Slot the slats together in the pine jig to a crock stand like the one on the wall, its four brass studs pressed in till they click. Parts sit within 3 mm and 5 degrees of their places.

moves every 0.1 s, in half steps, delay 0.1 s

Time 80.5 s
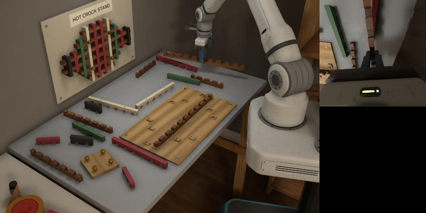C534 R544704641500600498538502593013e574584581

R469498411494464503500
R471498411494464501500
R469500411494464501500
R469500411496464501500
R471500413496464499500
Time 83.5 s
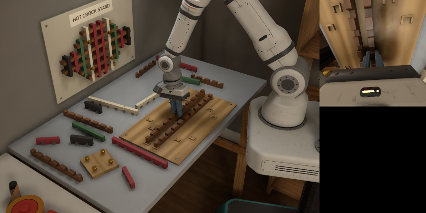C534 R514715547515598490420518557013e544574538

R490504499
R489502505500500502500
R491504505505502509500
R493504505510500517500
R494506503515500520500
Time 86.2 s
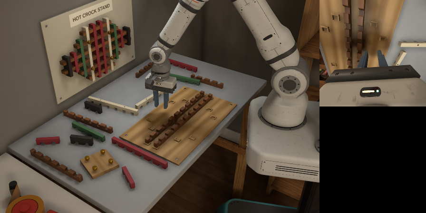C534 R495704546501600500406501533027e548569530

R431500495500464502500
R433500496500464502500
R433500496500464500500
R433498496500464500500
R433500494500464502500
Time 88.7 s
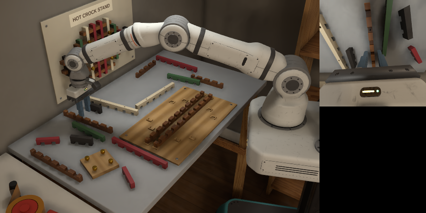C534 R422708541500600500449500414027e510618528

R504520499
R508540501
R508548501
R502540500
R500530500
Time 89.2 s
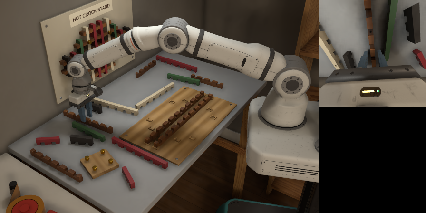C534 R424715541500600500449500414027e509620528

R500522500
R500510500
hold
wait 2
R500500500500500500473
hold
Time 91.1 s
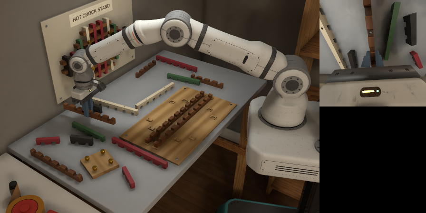C534 R427708541499600499456499410013e512612528

R566486510496464501500
R568492510496464501500
R568498510496464501500
R568498510496464499500
R570500509496466499500
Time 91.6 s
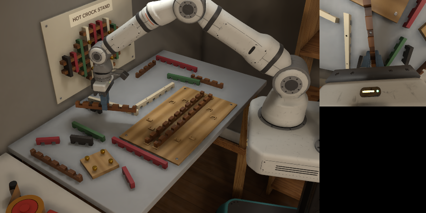C534 R445704544499600495487495401013e522594531

R570500509496466499500
R570498509496464499500
R568498510496464499500
R568500512498464498500
R570500511498464498500
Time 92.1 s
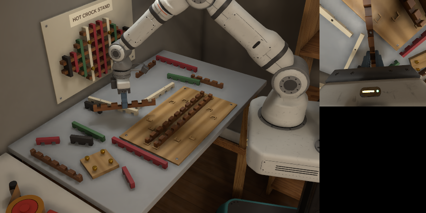C534 R463704547501600491520491402013e531584533

R570500509496464499500
R570498509496466499500
R570500509498466496500
R570500511498464496500
R568500512496464497500
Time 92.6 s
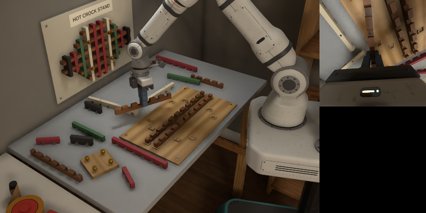C534 R482704549506599489551488415013e539577535

R570502511496464497500
R570506509498464496500
R566512508499466496500
R551524506499474496500
R534534502498484498500
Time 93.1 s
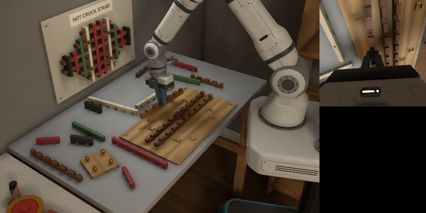C534 R500705552512599489576484437013e545573537

R518526500498492498500
R506508499
hold
hold
R500516500
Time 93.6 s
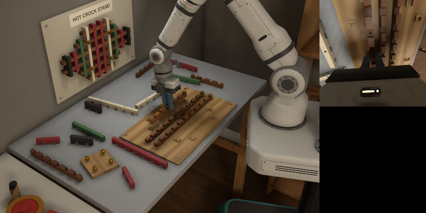C534 R505710552514598489580482443013e544574539

R500530500
R500530500
R500520500
R505508505
R505504511
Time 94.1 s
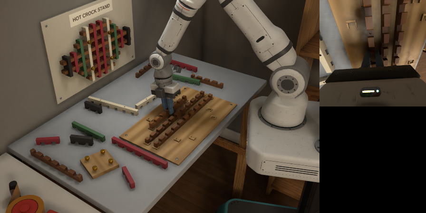C534 R505715552514598489580482443013e541577540

R500504512
R493504509
R493504507505498507500
R493506505512498517500
R496506502515500522500
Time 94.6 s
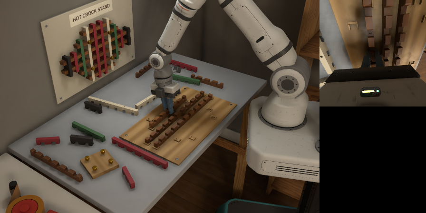C534 R505716553513599490580483443013e541578541

R496504502513500521500
R498504500509500511500
R500502498
hold
hold
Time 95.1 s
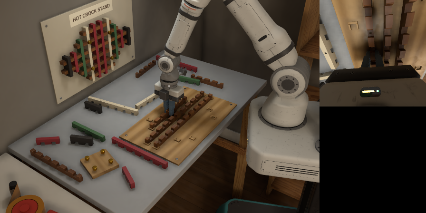C534 R505717553500600499581499442013e543575538

R500502500500500500514
hold
hold
hold
hold
hold
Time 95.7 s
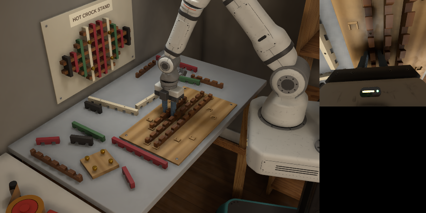C534 R505717553500600499581499442027e543575538

hold
hold
R502478500
R501456504
R495442525
R488442550502498500500
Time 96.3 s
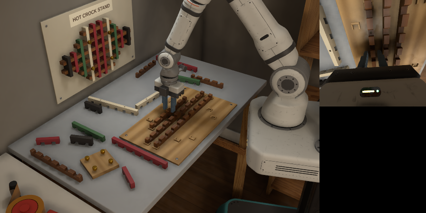C534 R505711554500600499581499442027e546572537

R484458577502498502500
R482480593502498504500
R483494601502498504500
R485500603504496503500
R485500601504496503500
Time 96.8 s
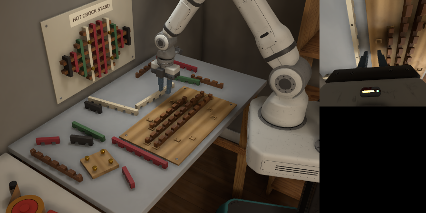C534 R500704576498600500583502444027e551571544

R483500601504498503500
R479498602504498503500
R476498600502496504500
R472500596502496504500
R470500597
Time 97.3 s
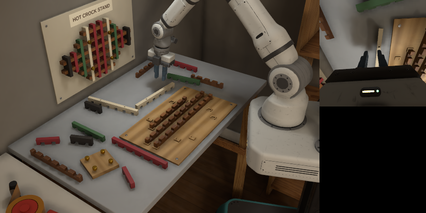C534 R495704603495600503584506447027e550579558

R466500595504498503500
R466500595
R464500595502498504500
R464500595502498504500
R464502595
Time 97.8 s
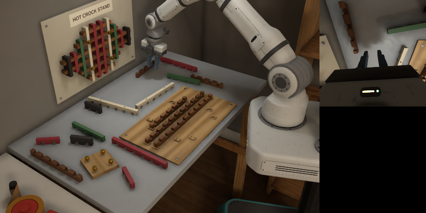C534 R485704629492600504585509448027e546593570

R467506593
R473516576
R483522555
R489514528
hold
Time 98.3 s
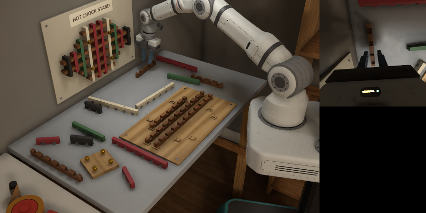C534 R478708649491600505585510449027e542613582

hold
hold
R498520500
R496538501
R496546501
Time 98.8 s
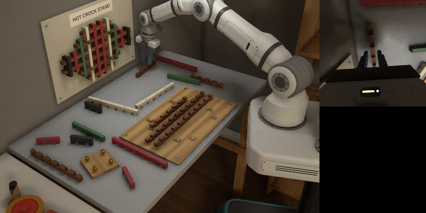C534 R478710649491599505585510449027e541615583

R496540502
R498532502
R498522502
hold
R500502500
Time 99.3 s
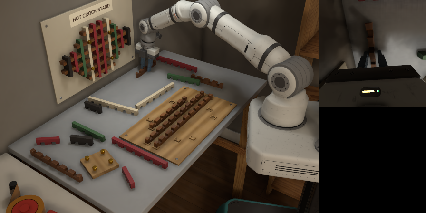C534 R477719650491599505585510449027e539622584

hold
hold
R500498500500500500473
hold
hold
hold
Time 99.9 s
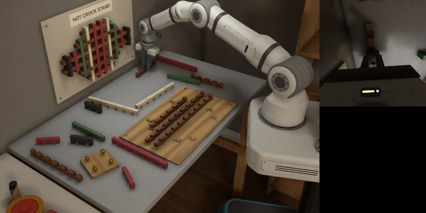C534 R477719650491599505585510449014e539622584

hold
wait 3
R502478498
R505454491
R514434468
R523432443
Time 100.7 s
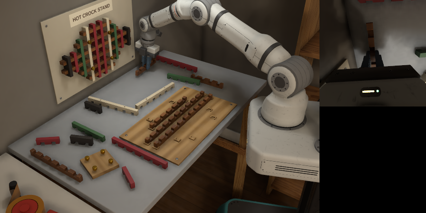C534 R477715649491599505585510449013e540618583

R530448420
R536474405498500498500
R541492398497500494500
R543498396495502493500
R543500396495502493500
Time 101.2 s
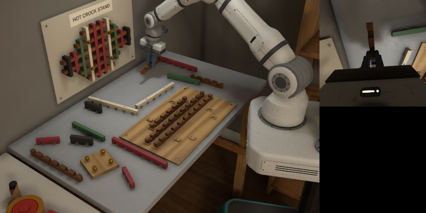C534 R485704628492600505585509449013e545593571

R543500398495502493500
R539500396493502491500
R535500393493504491500
R525500392493504491500
R514500389493504489500
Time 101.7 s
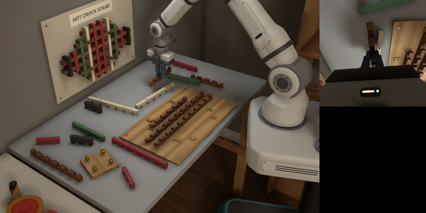C534 R496704600499600501584501446013e549579557

R498500389490504487500
R486500391488504487500
R484506389489504489500
R491512394491504489500
R500526419493502493500
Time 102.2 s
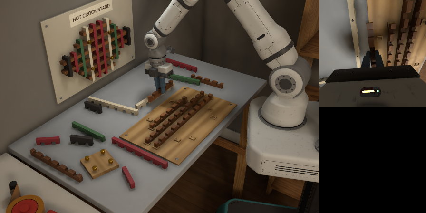C534 R496704570510599493582488443013e545576545

R506536451495502495500
R505526479
R501510494
hold
hold
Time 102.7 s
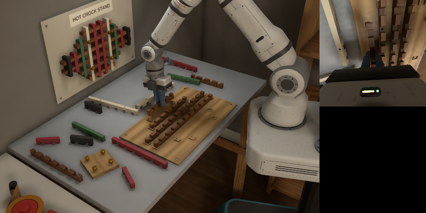C534 R497710558514598490580482443013e541578541

R500514502
R500528502498500500500
R500530502
R500520502
R503508506
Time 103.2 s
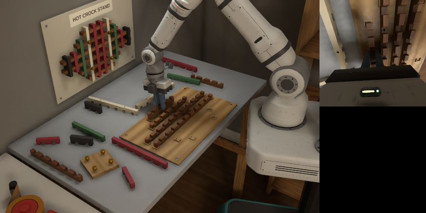C534 R497715558514598489580482443013e538581543

R505504509
R499504510
R493504509502498502500
R493504509507498507500
R495506505512500515500
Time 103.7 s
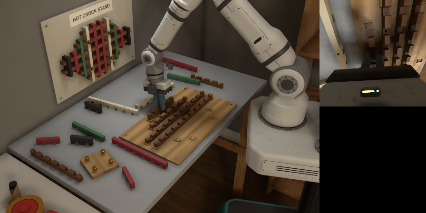C534 R497716559514598489580482443013e538582544

R497506504515500520500
R498506502515500520500
R498504500510500513500
R500502500
hold
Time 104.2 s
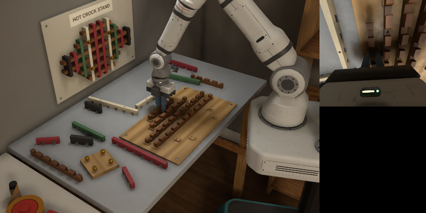C534 R497717559500600499582499442013e540578541

hold
R500502500502500500514
hold
hold
hold
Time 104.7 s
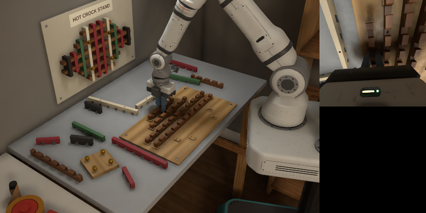C534 R497717559500600499582500442013e541578541

hold
hold
hold
hold
R502482500
R502462500
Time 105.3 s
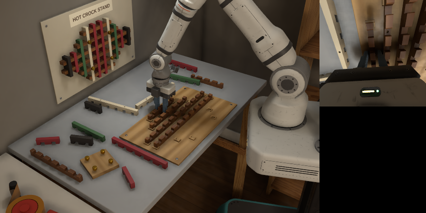C534 R497717559500600500582500442027e540578541

R502438500
R502424500
R500416500
R500416500
R500416500
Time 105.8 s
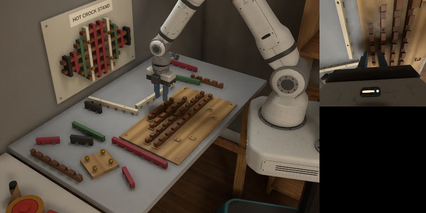C534 R497701559500600500582500442027e550569536

R500416500
R500416500
R502424500
R500452500
hold
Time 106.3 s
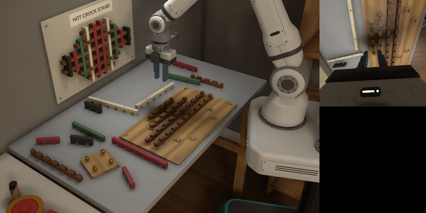C534 R497679559500600500582500442027e563560530

hold
hold
hold
hold
R500500502 B499500502
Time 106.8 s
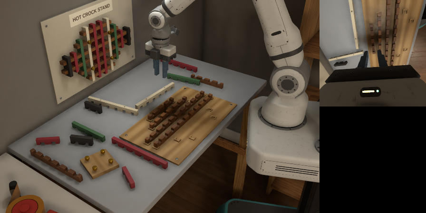C534 R497676559500600500582500442027e564560530

B499500503
R501498504 B499500505
R497500504 B498500508
R496500502500502500500 B498500511
R498500502 B498500513
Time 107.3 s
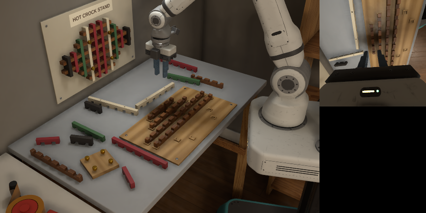C534 R497677559500600500582500442027e565560530

R497500504 B497501514
R495500511500502500500 B496501515
R498498514 B496501517
R500500514500504500500 B496501519
R498500514 B496501521
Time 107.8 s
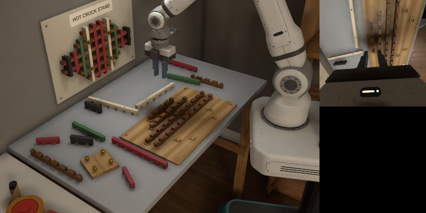C534 R497676558500600500582500443027e565561529

R498500516500504500500 B496502522
R496500519500504500500 B495502524
R497500521500506500500 B494502525
R499498522500506500500 B494502527
R497500523500506500500 B494503530
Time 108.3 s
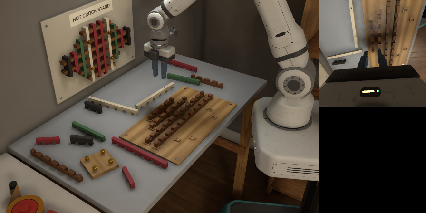C534 R496676557500600500583499444027e565562529

R495502525 B493503531
R497500525500504500500 B493503534
R499498526500506500500 B493504536
R497500527500508500500 B493504537
R496500531500508500500 B493504539
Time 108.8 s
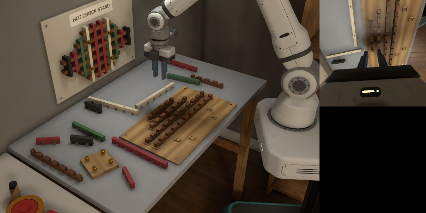C534 R496676556500600499583499445027e566563528

R498500531500506500500 B494505541
R498500531502506500500 B493505542
R498500534502508500500 B493505543
R499498536500508500500 B494506544
R497500537500508500500 B494506545
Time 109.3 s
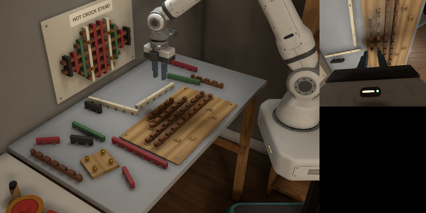C534 R496676554501600500584499445027e568564528

R497502537500508500500 B493506546
R501500540500510500500 B493507546
R501498540500510500500 B493507546
R497500539500510500500 B493508548
R497502539500508500500 B492508549
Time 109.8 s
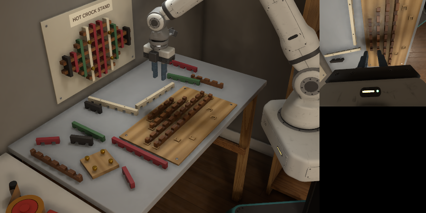C534 R496676554501600499584499445027e569566528

R499500540500508500500 B492508549
R499498540500510500500 B492509550
R499500538502510500500 B491509550
R499500542502510500500 B491509551
R499500542500510500500 B491510551
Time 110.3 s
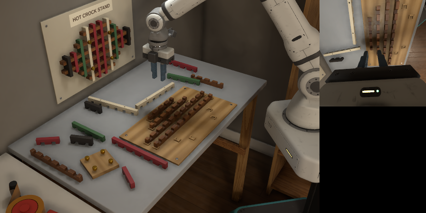C534 R495676553501600499584499446027e570568528

R499500542500510500500 B491510550
R502500544500508500500 B492510551
R501500542500508500500 B492511550
R497500541500510500500 B492511548
R502500546500510500500 B491511549
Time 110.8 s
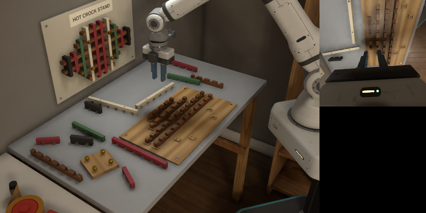C534 R495676551501600499585499447027e572570528

R502500544500510502500 B491512548
R499500540502510502500 B491512548
R501500540502510500500 B491513548
R501500538500508500500 B491513546
R501500540500508500500 B491513547
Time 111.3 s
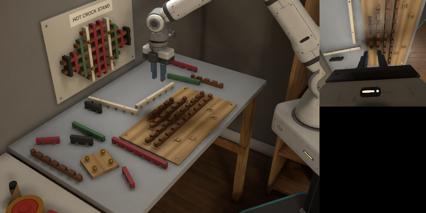C534 R495676552500600500584500446027e573572528

R501500538500508500500 B491514544
R503502538500508500500 B492514544
R501500536500508500500 B492514543
R501498536500508500500 B492514540
R503500538500508500500 B492515539
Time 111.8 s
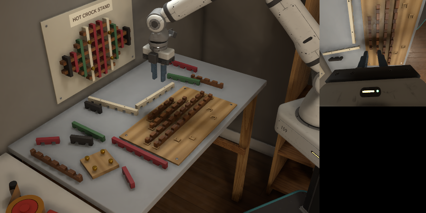C534 R495676551500600500585499447027e574574529

R503500536500508500500 B492515537
R502500534500508500500 B492515536
R502500534500508500500 B493516535
R502500528502506500500 B493516532
R502500530502506500500 B493516530
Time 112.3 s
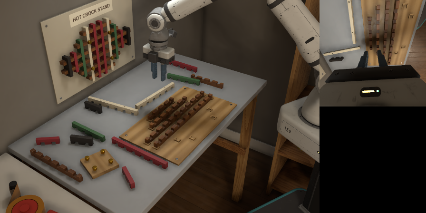C534 R495676552500600499584499446027e575575530

R504498532500506500500 B493517528
R504500528500506500500 B493517526
R503500522500506500500 B494517525
R503500520 B495518524
R500500518500504500500 B495518520
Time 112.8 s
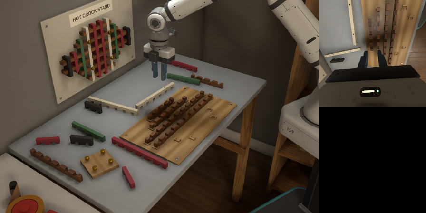C534 R496676553500600500584499445027e576576531

R503502522500504500500 B494518518
R505500522500504500500 B495518516
R504500516500504500500 B496519515
R501500510
R504500518500504500500
